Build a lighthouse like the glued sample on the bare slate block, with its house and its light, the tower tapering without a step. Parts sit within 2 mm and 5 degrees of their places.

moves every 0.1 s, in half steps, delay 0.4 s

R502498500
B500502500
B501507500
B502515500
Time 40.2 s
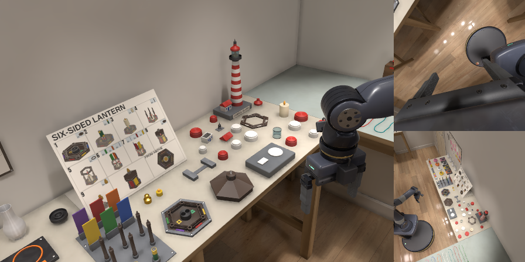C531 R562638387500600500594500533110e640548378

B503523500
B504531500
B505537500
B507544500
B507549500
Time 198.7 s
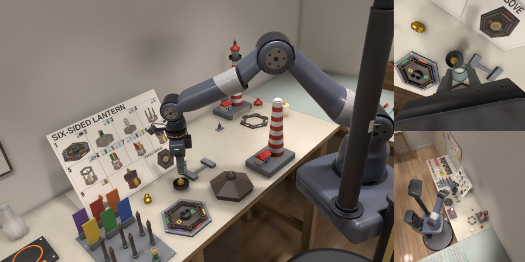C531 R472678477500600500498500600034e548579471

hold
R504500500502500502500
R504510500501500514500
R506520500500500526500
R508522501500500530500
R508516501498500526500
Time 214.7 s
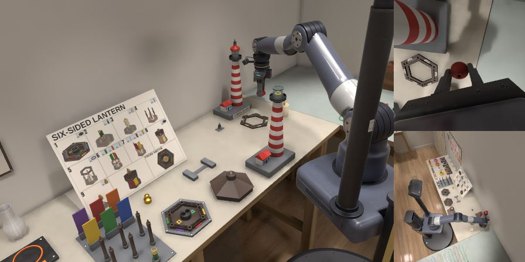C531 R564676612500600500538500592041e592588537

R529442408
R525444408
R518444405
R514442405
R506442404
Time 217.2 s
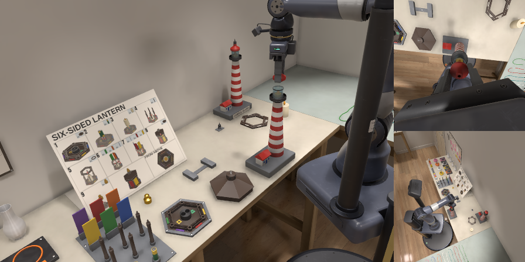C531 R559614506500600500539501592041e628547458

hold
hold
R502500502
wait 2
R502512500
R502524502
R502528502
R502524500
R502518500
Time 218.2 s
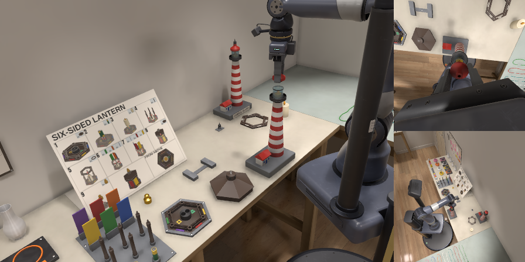C531 R559614506500600500538500592041e628547458

R502514500
R500510500
R500506500
R502502500
hold
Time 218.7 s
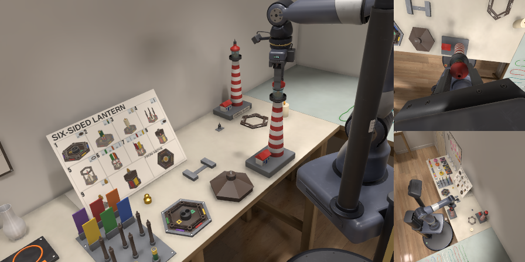C531 R559620507500600500538500592041e627547458

hold
hold
R502500502500500500514
hold
hold
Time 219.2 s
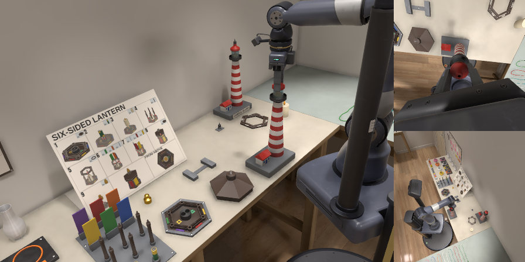C531 R559622506500600500538501592041e627547458

R500500500
hold
hold
hold
R502480500
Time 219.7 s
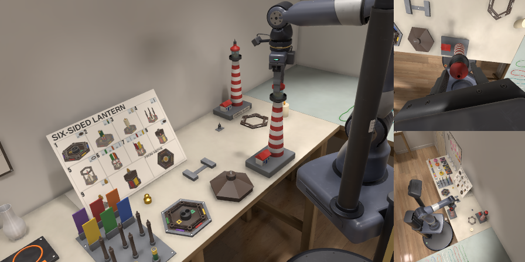C531 R559622507500600500538501592055e627547458

R500460502
R491448513
R480452528502502502500
R464484549502504502500
R453520564502506502500
R446546570502506502500
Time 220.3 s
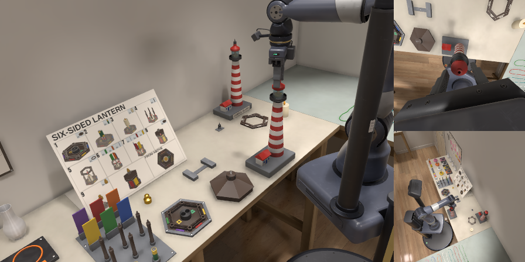C531 R558617507500600500538500592055e627547458

R448560568502506504500
R451568564502506504500
R455570563502506504500
R455572559504506506500
R455574559504506506500
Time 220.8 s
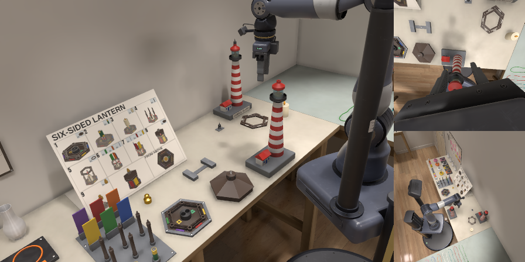C531 R547619522498600501542500591055e615546467

R455574559504506504500
R457574559504506504500
R457574557504506504500
R457574557504506504500
R457576557504506504500
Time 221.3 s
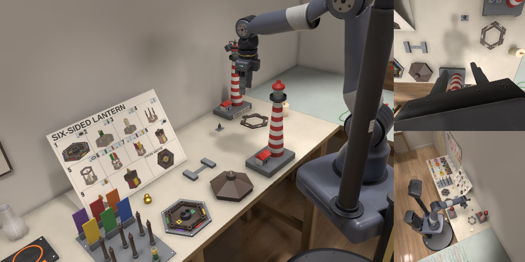C531 R534638539494600503548501588055e599550482

R459574555504506506500
R457578557502506506500
R457576555502506504500
R462576551504506502500
R468570544504504502500
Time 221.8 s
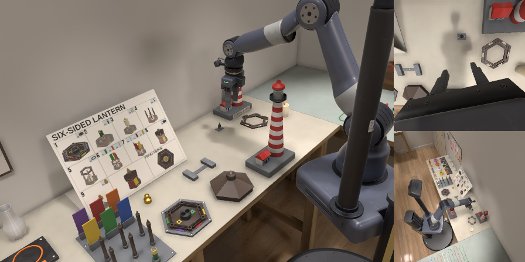C531 R522659554491599505552500585055e583560498

R478556530
R489536515502502502500
R498516504
R502502498500500502500
hold
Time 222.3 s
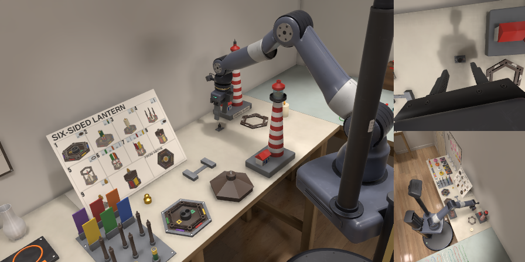C531 R511680568489599507556500583055e570576512

hold
hold
hold
R504498498
R504496498
R504496498
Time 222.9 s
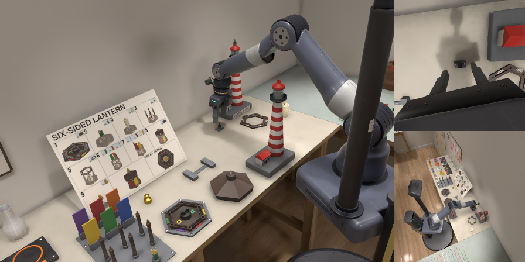C531 R510683569488599507557500582055e568579514

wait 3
R502512498500500500476
R502526498
R502534498
R502532498
R502524498
R502514500
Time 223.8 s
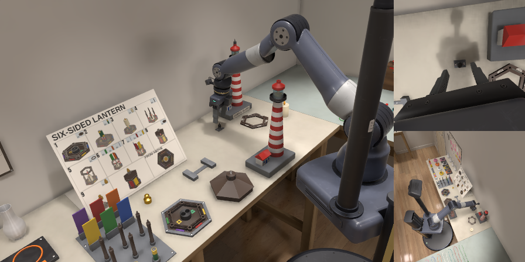C531 R511684569488599508557500582054e568579514

R502504500
hold
hold
R502498498500500500476
hold
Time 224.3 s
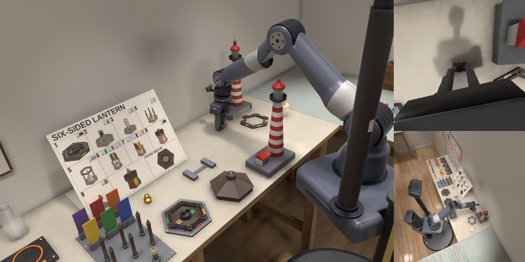C531 R511691569489599507557500582031e566583516

hold
hold
hold
hold
R502494500
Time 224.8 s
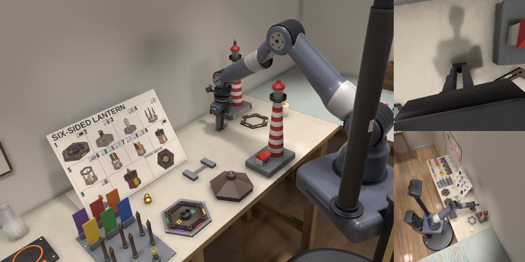C531 R510692569489599507557500582013e566583516

R502480498
R506462494
R518440479
R529424464
R538416453
R542416447500500500500
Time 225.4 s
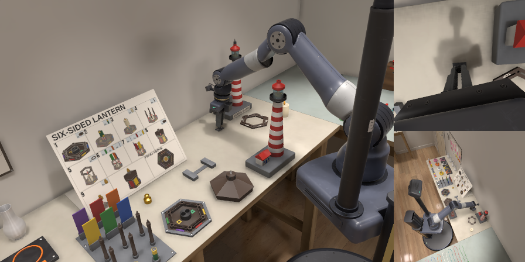C531 R510689569489599507557500582012e566582516

R545418445
R545420443
R547420442
R547424444
R547422444
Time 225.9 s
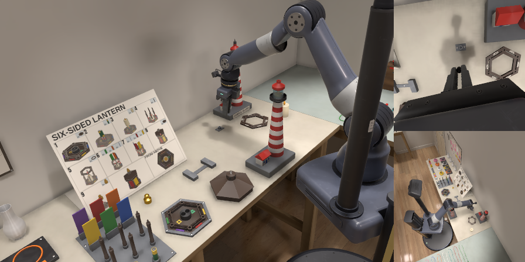C531 R519669558488599508557500582012e576567505

R547424442
R547426442
R547424442
R547424444
R547424442
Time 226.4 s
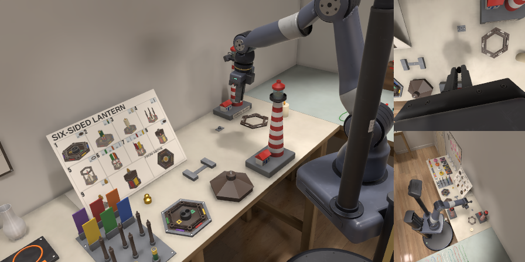C531 R531648543488599508557500582012e593553488

R547426442
R547426442
R547426442
R549428442
R547434444
